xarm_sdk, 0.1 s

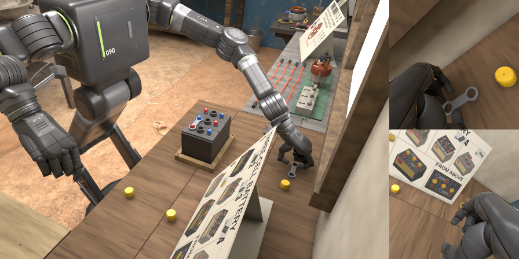R 325 -394 237, 0 0 -100, 100 0 0, 20, tips 15 22 124, 15 72 126, 6 44 74, -10 41 66, -21 39 59. L 662 149 17, 0 0 -100, -99 -16 0, 16, tips 17 -25 107, 17 -69 108, 6 -44 74, -10 -40 66, -22 -39 59. Base. Camera 780 -587 671, -46 65 -61, 81 58 2
right.set_servo_cartesian([324.7, -394.1, 237.2, 179.8, -0.1, 89.8])
right.set_gripper_position(180)
right.move_thumb(14.9, 22.3, 124.1)
right.move_index(15.2, 71.6, 125.6)
right.move_middle(6.1, 43.6, 74.0)
right.move_ring(-9.8, 40.5, 66.0)
right.move_little(-21.5, 39.1, 59.3)
left.set_servo_cartesian([662.4, 149.2, 17.3, -180.0, -0.1, -80.9])
left.set_gripper_position(144)
left.move_thumb(17.0, -25.0, 106.5)
left.move_index(17.3, -68.6, 107.6)
left.move_middle(6.4, -43.9, 74.4)
left.move_ring(-9.9, -40.1, 66.0)
left.move_little(-21.6, -39.1, 59.4)
base.move(0.0, 0.0, 0.0)

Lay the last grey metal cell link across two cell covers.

right.set_servo_cartesian([324.6, -394.0, 237.2, 179.8, -0.1, 89.8])
right.set_gripper_position(178)
right.move_thumb(15.0, 22.3, 124.1)
right.move_index(15.2, 70.8, 125.5)
right.move_middle(6.3, 43.5, 74.1)
right.move_ring(-9.9, 40.5, 66.1)
right.move_little(-21.3, 39.0, 58.8)
left.set_servo_cartesian([667.0, 146.6, 0.3, -180.0, 0.0, -80.9])
left.set_gripper_position(142)
left.move_thumb(16.6, -24.4, 105.8)
left.move_index(17.5, -68.1, 107.5)
left.move_middle(6.4, -43.9, 74.5)
left.move_ring(-10.0, -40.1, 65.8)
left.move_little(-21.4, -39.1, 59.4)
base.move(0.2, 0.0, 0.0)
